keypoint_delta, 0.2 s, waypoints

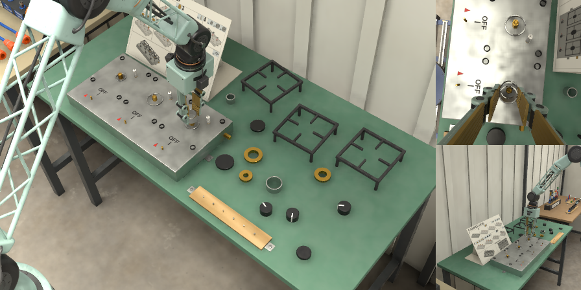R -171 1319 1209, -10 99 8, 70 1 72, 39. Camera 1435, -5 78 63, 100 6 0

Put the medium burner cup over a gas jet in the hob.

R502512499505499512491498499
